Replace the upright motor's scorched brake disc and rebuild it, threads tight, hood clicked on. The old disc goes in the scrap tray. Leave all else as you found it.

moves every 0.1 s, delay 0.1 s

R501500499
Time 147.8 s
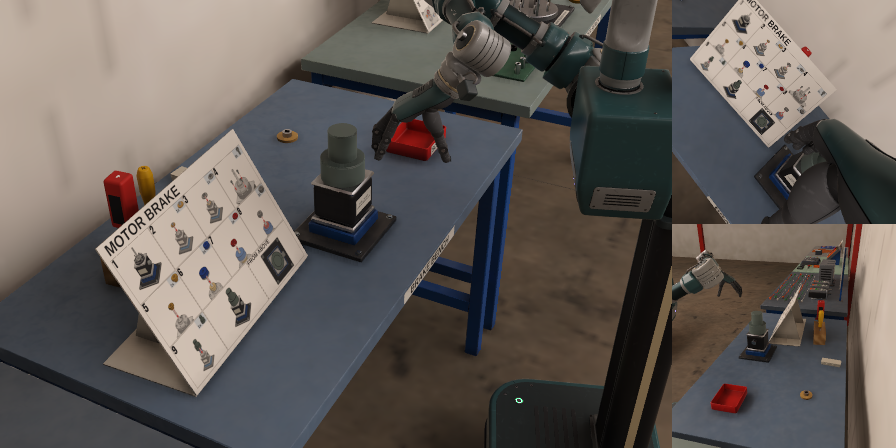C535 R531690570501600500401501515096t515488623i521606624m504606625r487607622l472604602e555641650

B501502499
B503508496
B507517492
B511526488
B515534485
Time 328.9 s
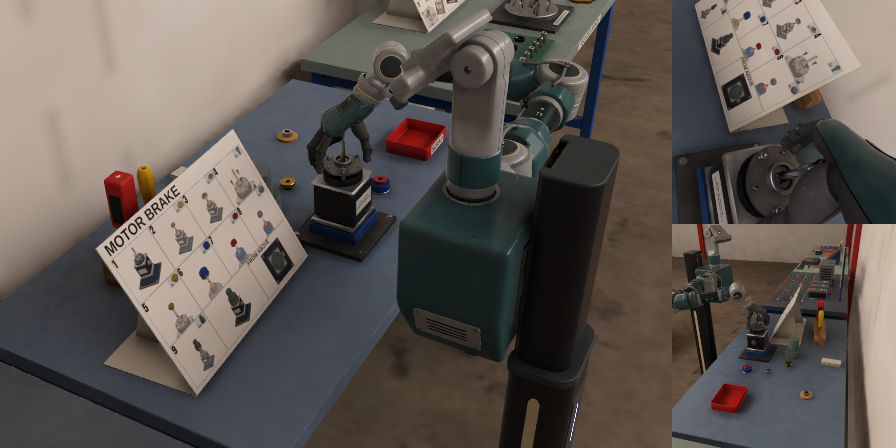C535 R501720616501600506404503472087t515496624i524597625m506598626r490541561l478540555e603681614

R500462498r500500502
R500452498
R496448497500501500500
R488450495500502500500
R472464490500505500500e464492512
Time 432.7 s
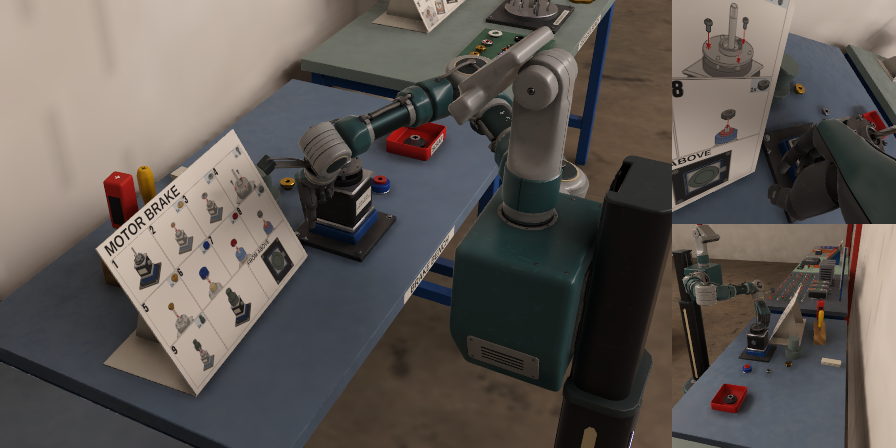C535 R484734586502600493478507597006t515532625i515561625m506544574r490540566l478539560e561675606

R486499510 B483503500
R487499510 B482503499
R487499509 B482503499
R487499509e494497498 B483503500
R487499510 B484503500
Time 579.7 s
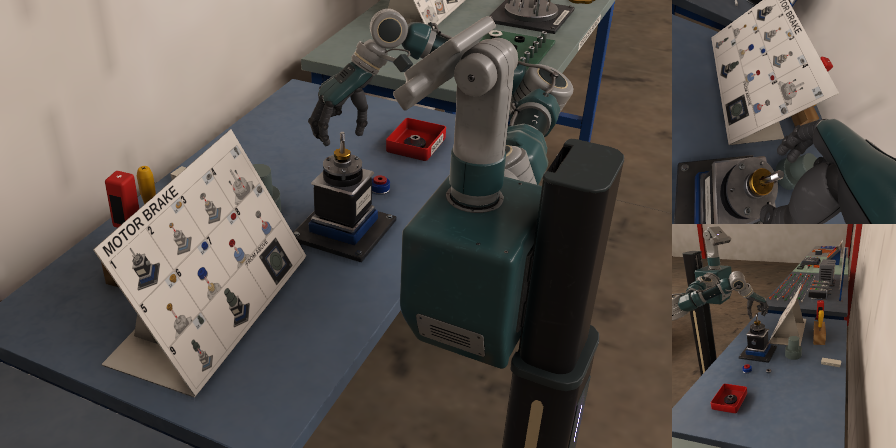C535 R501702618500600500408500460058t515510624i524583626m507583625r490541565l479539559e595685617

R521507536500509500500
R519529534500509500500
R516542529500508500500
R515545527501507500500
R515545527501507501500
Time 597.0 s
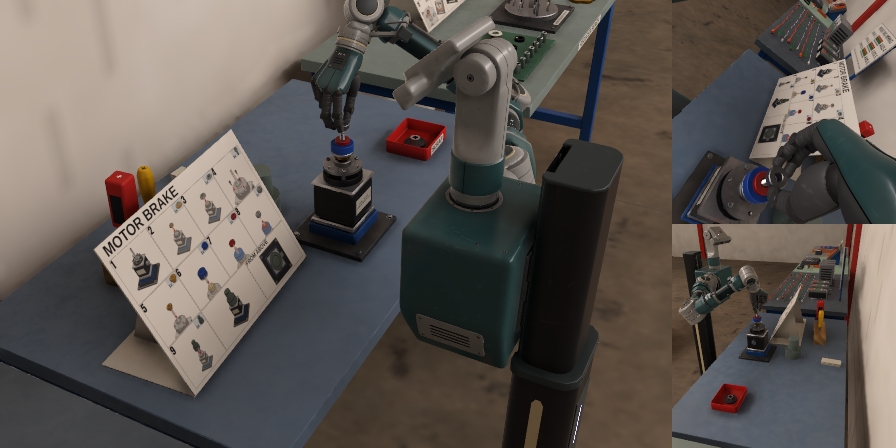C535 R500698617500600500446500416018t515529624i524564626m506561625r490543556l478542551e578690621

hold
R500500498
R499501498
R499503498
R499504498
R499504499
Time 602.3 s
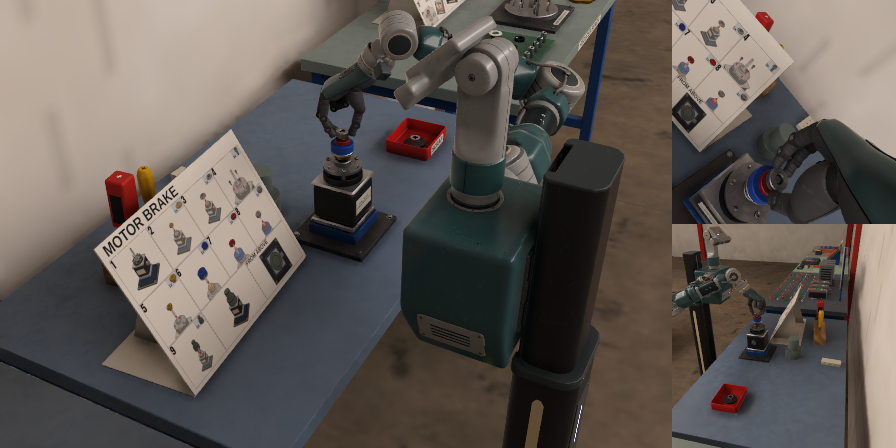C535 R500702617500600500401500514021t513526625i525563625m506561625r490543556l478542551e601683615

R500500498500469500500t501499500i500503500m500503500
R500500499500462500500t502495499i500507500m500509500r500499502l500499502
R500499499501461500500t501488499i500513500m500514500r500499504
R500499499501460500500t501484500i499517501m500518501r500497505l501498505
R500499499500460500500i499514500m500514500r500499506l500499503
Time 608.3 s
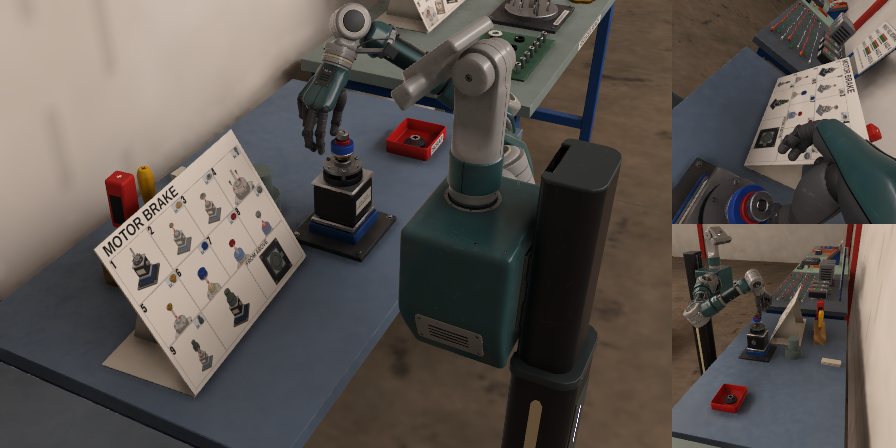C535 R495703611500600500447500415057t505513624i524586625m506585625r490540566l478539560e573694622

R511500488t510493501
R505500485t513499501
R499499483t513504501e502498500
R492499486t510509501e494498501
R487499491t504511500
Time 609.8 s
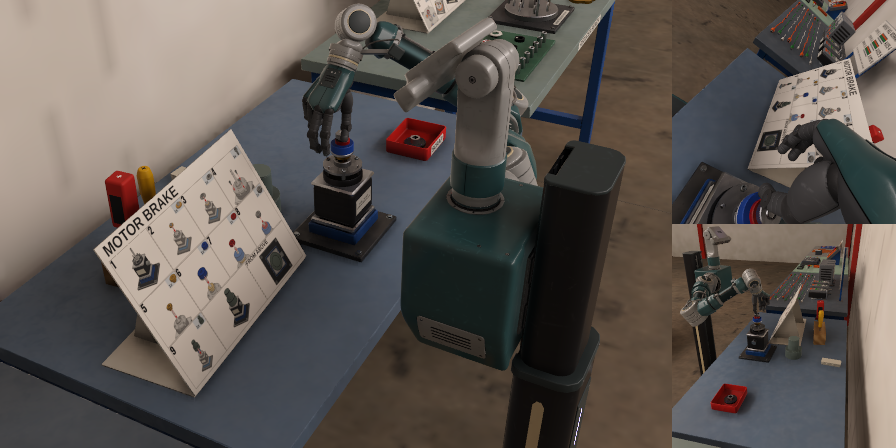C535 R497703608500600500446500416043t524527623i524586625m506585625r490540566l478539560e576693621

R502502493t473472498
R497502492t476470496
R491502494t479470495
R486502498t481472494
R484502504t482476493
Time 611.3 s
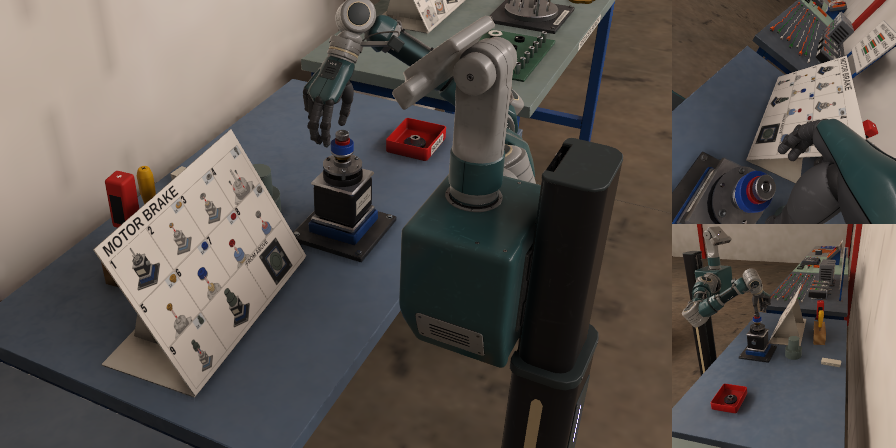C535 R497701614500600500446500416066t509505623i524586625m506586625r490540566l478539560e575693622

Rt504502501
hold
hold
R502501500t500503500i500497500m500497500
R504503501t500509500i500492500m500492500
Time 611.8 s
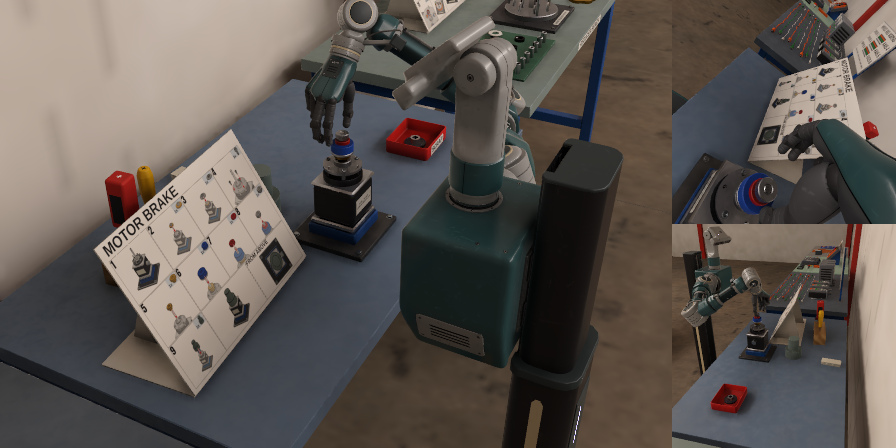C535 R498701614500600500447500415062t515508624i524585625m506585625r490540566l478539560e575693622

R505504503t500512500i500488500m500488500
R505504503t500507500i500493500m500493500
R505503503t500504500i500498500m500498500r500500499l500500499
R504503502t500499500i500498500m500499500r500499500l501500500
R503502501t500503500i500497500m500497500r500500501
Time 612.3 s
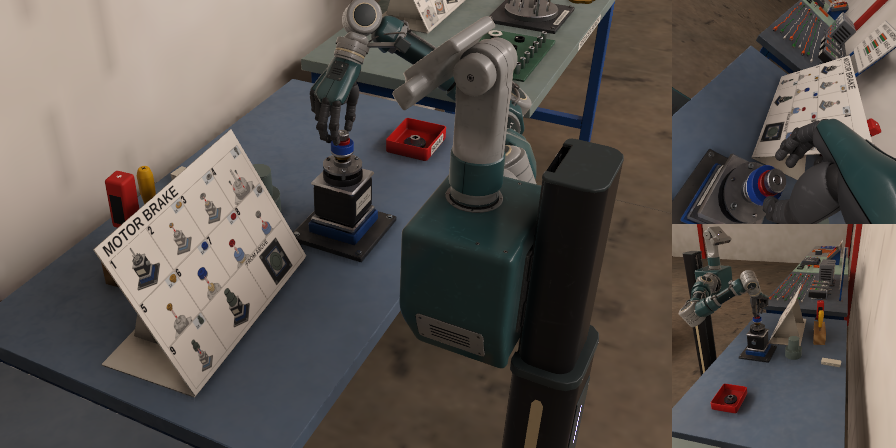C535 R500703616500600500446500416042t515518625i524575626m506575625r490540566l478539559e578693621

Rt500504499r499500500
Rt501512498i499494499m500495499r500500498l500501498
Rt500501500i500499500m501500500r500500499l500501500
Rt500506499i500496499m500497499l500500499
Rt499500501i500497500m500497501r500500501l500500501
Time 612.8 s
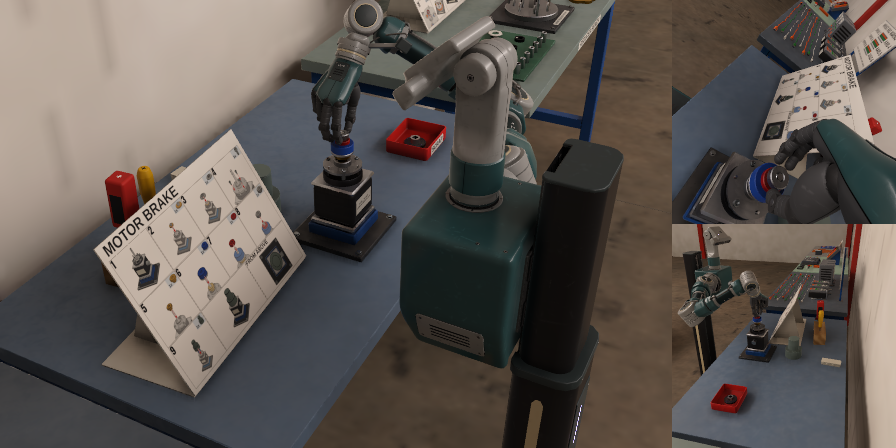C535 R500704617500600500446500416031t516525624i524570625m506571625r490540565l479540559e579693621

Rt499502501i500496501
Rt500502501i500497501m500496501l500500501
Rt500504500i500495500m500495500
Rt500505500i500493500m500494500
Rt500500499i500498500m500494500
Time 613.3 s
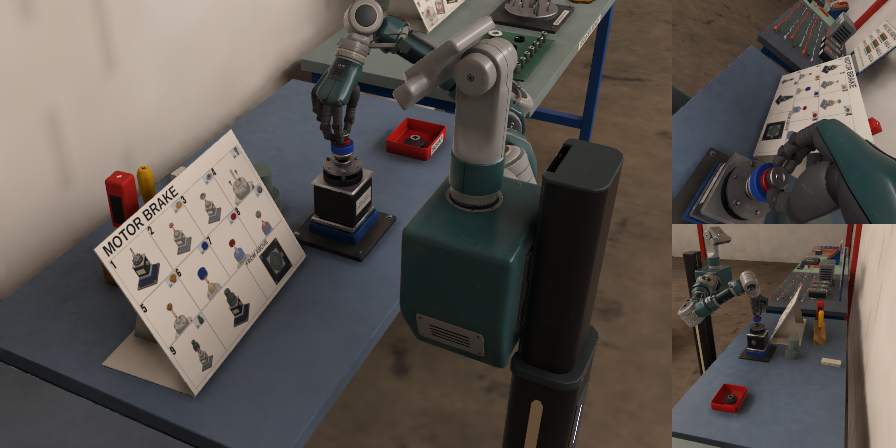C535 R500704617500600500446500416022t515528625i524565626m506565626r490540566l478539560e579693621

Rm500494500
Rt501514496i499491497m500495497r500500499l500500499
Rt503528491i498485495m500490494r500500497l501500497
Rt503528491m500490494
Ri497486495r500500497l501501497
Rt503529489i497483494m499487494r500500497l501500498
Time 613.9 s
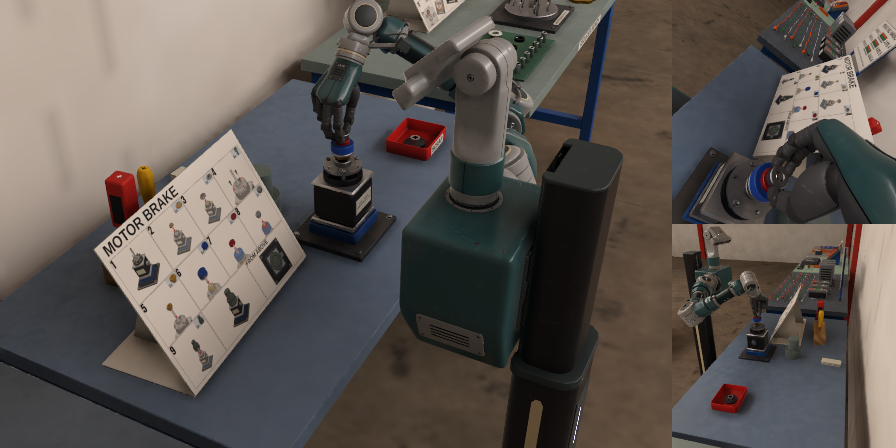C535 R500704617500600500446500416017t515530624i525563626m507562625r490540563l479539557e579693621

Rt503532486i497482493m499486493l500500498
Rt502525491i497485495m499489495r500500497l500500498
R501499498500501500500t503530488i496483494m499487494l500500498
R501499498500509500500t504533486i496481493m499485493r500501497l500501498
R500499498500519500500t504532486m500486493l500501498
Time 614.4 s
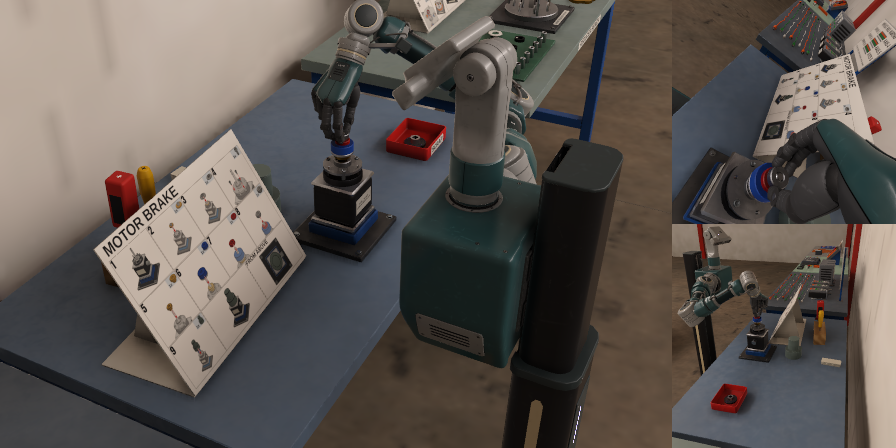C535 R500704617500600500445500417017t515530624i524563626m506561625r490540559l479540554e579693621

R500499498500523500500t504525491i498485495m500490496r500501498l500501498
R500499498500524501500t506527490i497485495m500489495r500501498
R500499499500524501500t508530488i497484494m499486494l500501499
R499499499500523500500t510533485i496483493m499484492r499501499
R499499499500518500500t513534485i496482493m499483492r499502500
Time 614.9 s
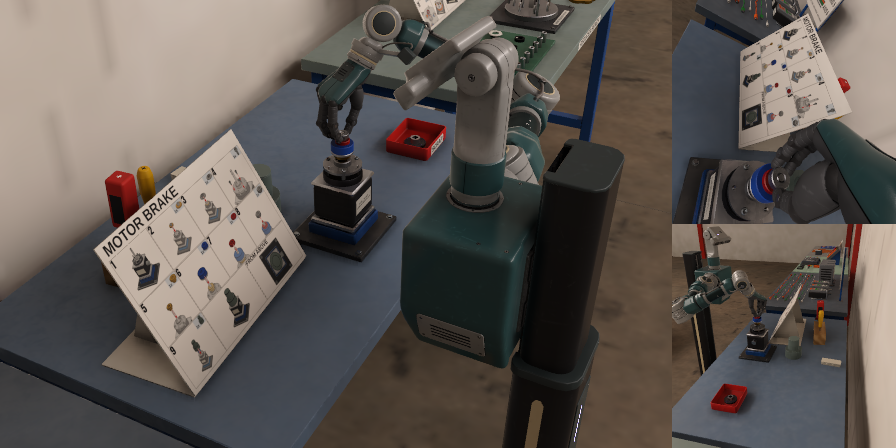C535 R501704616500600500416500446015t508531623i525561625m506562625r490541556l478541551e591689619

R500500499500500500500t515534485
Ri497481492m500486493r500501500
hold
Rt514535484i496480492m501488494
hold
R501499498500500500500
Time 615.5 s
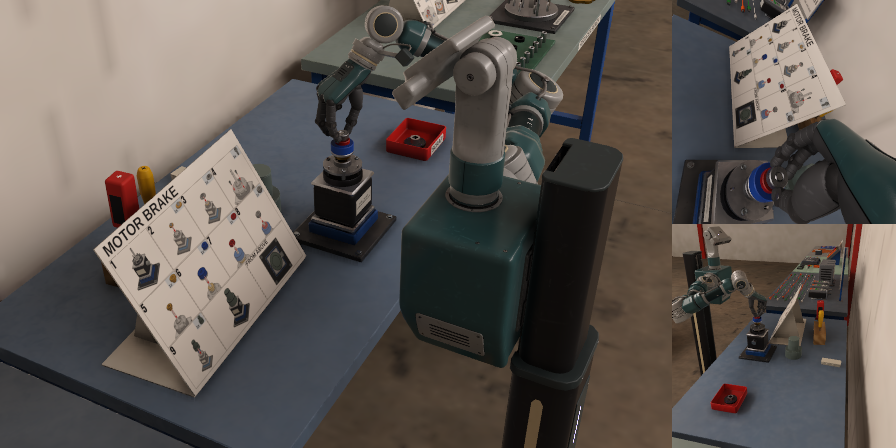C535 R500704617500600499414500450014t511531624i525562626m506559624r490543556l478542551e592688618

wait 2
Rt514535484i495479491
hold
Rt508520493i497488496m499493497
R502500496t500502500i501498500m500499500
Rt500499500i501500500m500501500
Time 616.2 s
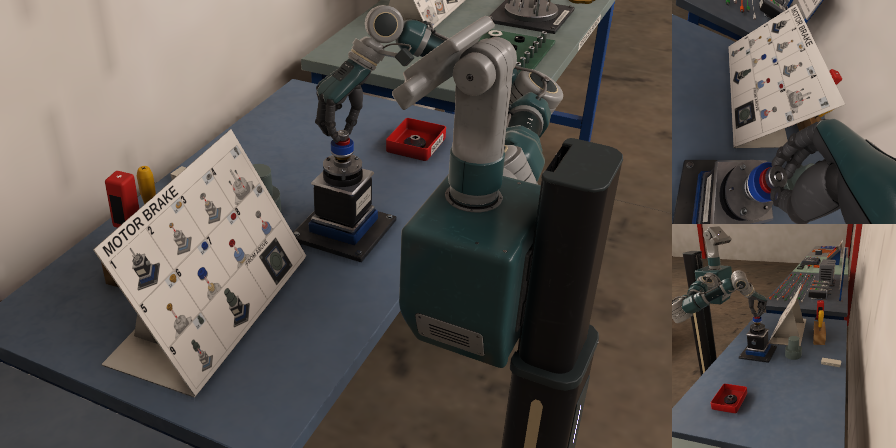C535 R500704617500600499414500450015t511531624i524563626m506559624r490543556l478542551e592688618

R502500496500499499500t501499500i500501500m501501500
R502500496500493499500t501499499i500502499m500502499
R501500497501481500500t501498500i500503500m500502500
R501500498501471500500t503494500i500507500m500507500r500498502l500499501
R500500499500468499500t504490500i499509500m500512500r500499504l500499503
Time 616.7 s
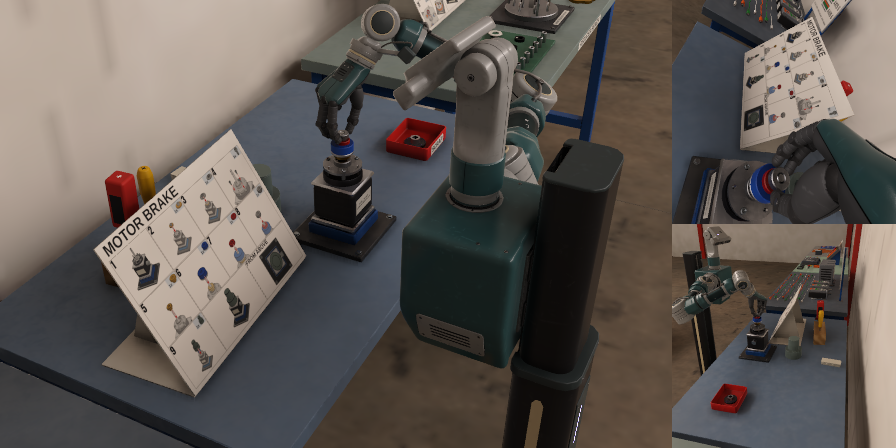C535 R501704616500600500424500435023t511527624i525566626m506564625r490543556l478542551e590690619

R500500499500473499500t503493501m500512500r500497505l500499503
R500499498500485500500t502497500i499503499m500505500r500499506l501498506
R501499498m500499500l501499503
Rt501501500r500501503l500500503
Rr500500502l500500502
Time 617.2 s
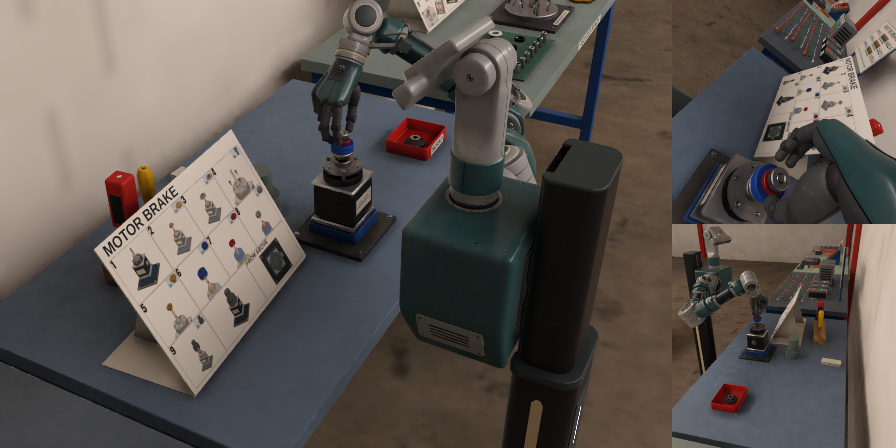C535 R501704616500600499447500415039t515520624i524573625m506574625r490540564l478539557e579694621

Rt500504500i500496500m500497500r500500502l501499503
Rt500504500m500496500
Rt500504500
Rt500504500i500496500m500496500
Rm500496500
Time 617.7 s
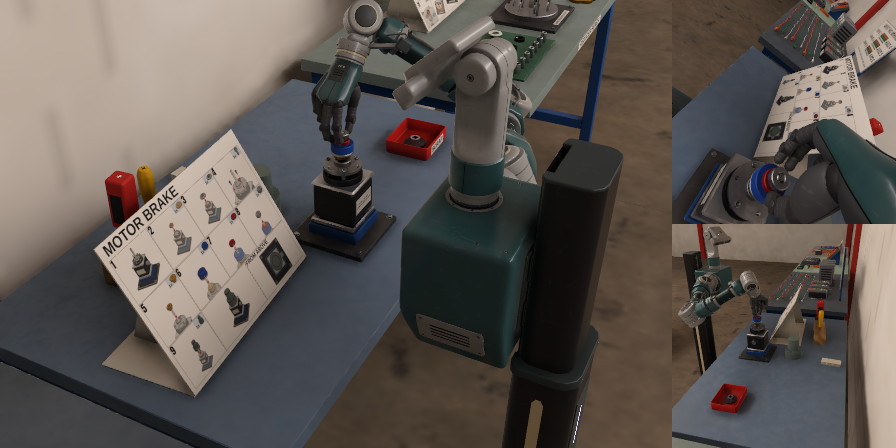C535 R501704616500600499447500415030t515524624i524570625m506569625r490540566l479539560e579694621

Rt500504500i500496500m500496500
Rt500504500i500496500m500496500
Rt500504500m500496500
Rt500499500i500496500m500496500
Ri500498500m500501500
Rt501513497i499496499m500496498r500500499l500501499
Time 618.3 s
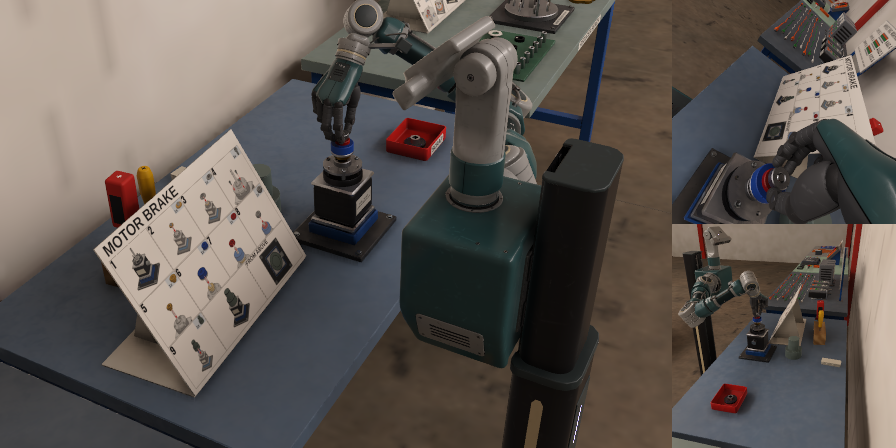C535 R501704616500600499447500415022t515526624i524563625m506563625r490540566l479539560e579694621

Rt502527491i498490496m500489495r500500497l500500498
Rt503529489i498487495m500487494l501500497
Rt502524491i498489496m499489495r500500497l501500497
Rt502525491i498488496m499488495r500500497
Rr500500497l500500497
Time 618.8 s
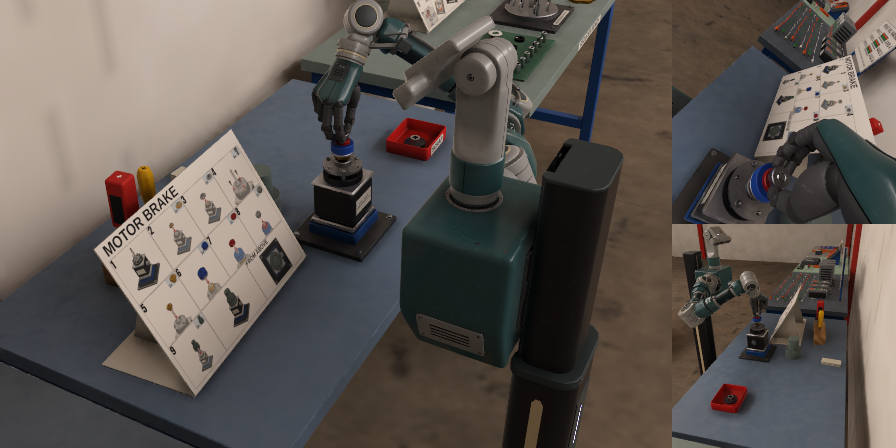C535 R501704617501600499447500415017t515530624i524563625m506563624r490540563l479539556e579694621

Rt503529488i497486495m500486494r500500497
Rr500500497l500500498
Rr500501497l500501498
R500499498500505500500
R500499498500514500500t503530488i498485495r500501498l500501498
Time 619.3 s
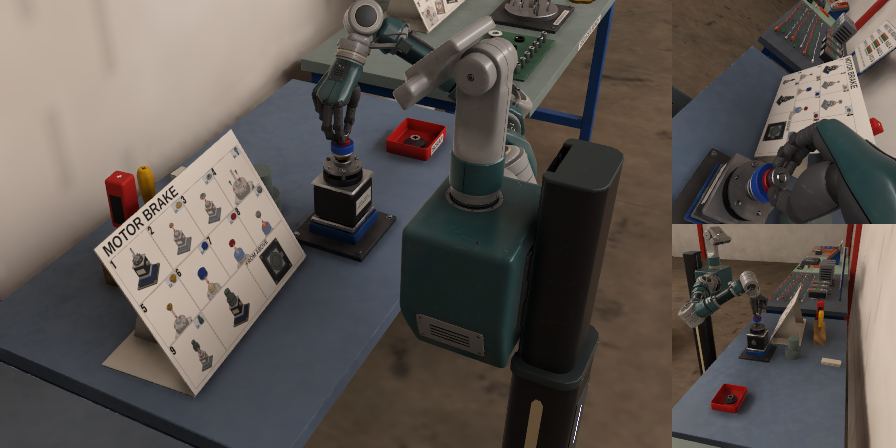C535 R501704616501600499446500416017t515530624i523563625m507562624r490541558l479540553e579694621

R500499498500521500500t504533485i498484494m499484493r500501499l500501499
R500499499500523500500t505534485l500501499
R500499499500524500500t507534485m498483492r499501499l500501499
R500499499500524500500t509534485r499501499
R500499499500521501500
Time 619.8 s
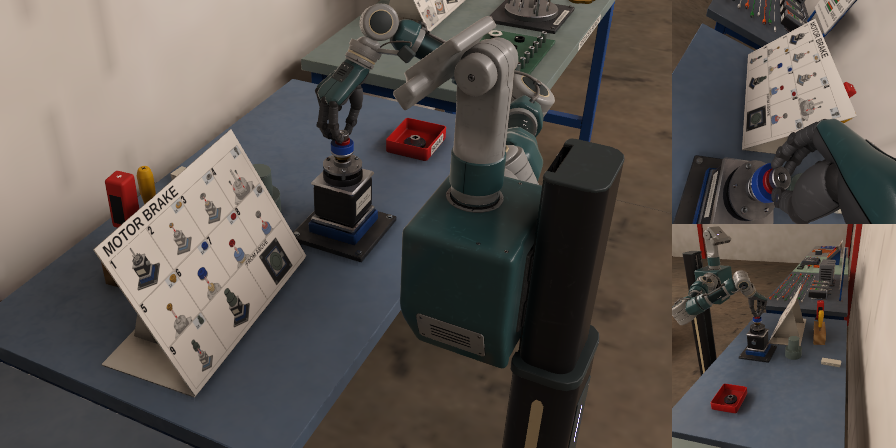C535 R501704616501600499419500442016t510531623i525561624m506563625r490542556l478541551e588690619

R499499499500515501500t513533486r500501499
R499499499500511500500
R499499499500509500500
R500499499500500500500t514534485
hold
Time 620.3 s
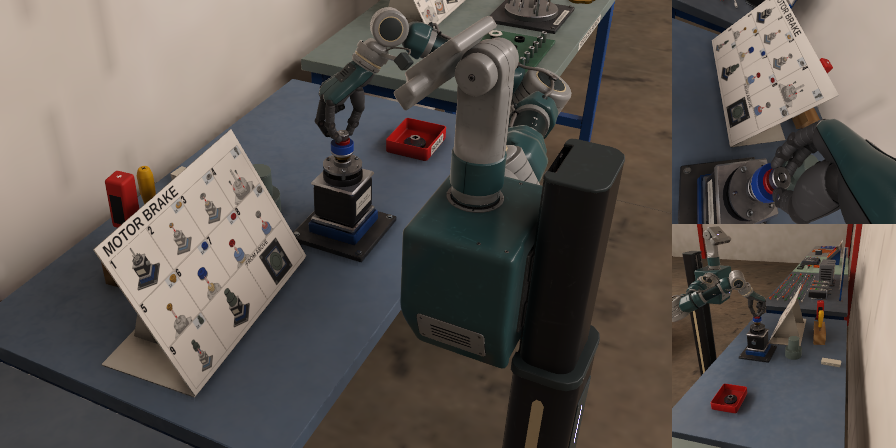C535 R501704616500600499408500461015t509531623i525561624m505562625r490543556l478541551e595687617

hold
R500499498t514534484i496485494
hold
Rt514531487i496486495m500485493
Rt507514496i498494498m500493497
Rt500499500i500500499m501500500
Rt500499500i500501500m500501500
Rt500499500i500502500m500502500
Rt501499500i500502500m500502500
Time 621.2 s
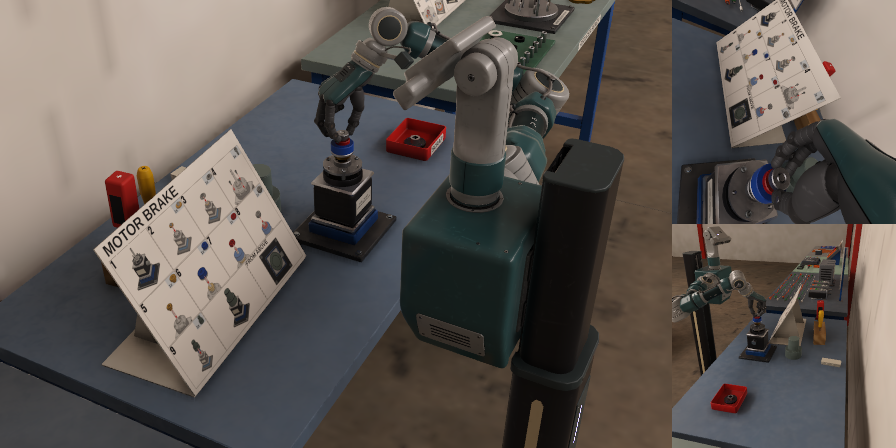C535 R501704616500600499409500458020t509528624i526562624m505563625r490543556l478541551e595687617

Rt501497500i500504500m500504500
Rt504490500i500510500m501510500r500498504l500499504
Rt505486500i499515501m501515500r500499503l500499503
Rt504484500i499518501m501518500r500498507l501498506
Rt502484500i499518500m501518500r500499504l501499503
Ri499511500m501511500
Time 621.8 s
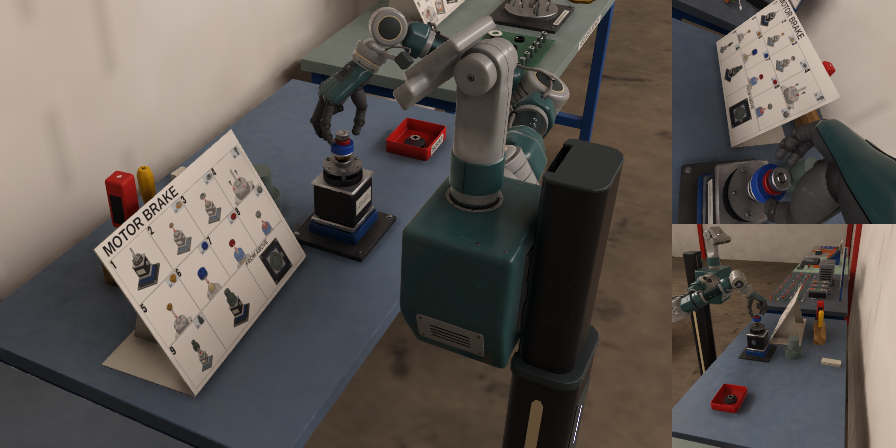C535 R501704616500600499409500458050t514514624i525579625m506580625r490541560l478540554e595687617

Rr500500502l500500502
Rr500500502
Rr500500502
Rr500500502l501500502
Rr500500502
R500492498
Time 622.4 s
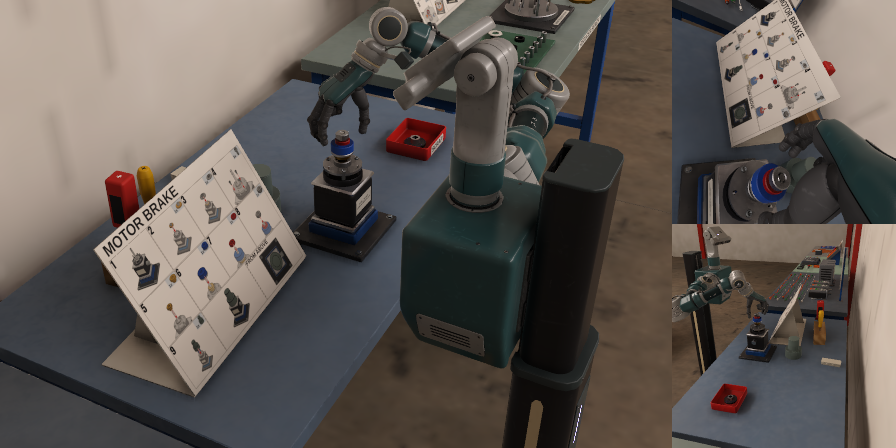C535 R501704616500600499409500458072t514503624i524590625m507591625r490540565l479539559e595687617

R500483499
R491481502500499500500
R478484507500497500500
R466498512501497500500
R461513514501497500500
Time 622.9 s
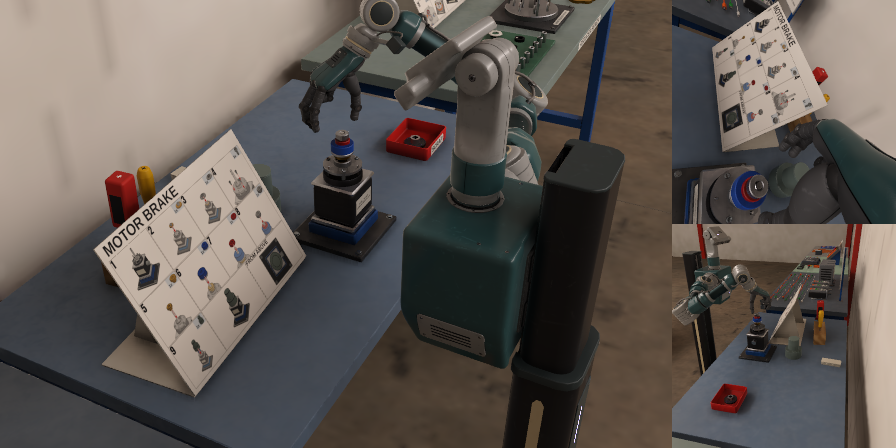C535 R495697619500600499410500456072t514503624i524590625m507591625r490540566l479539560e585691620

R461524515501496500500
R462528514501496501500
R463529514501497501500
R463529514501497500500
R462529514501497500500
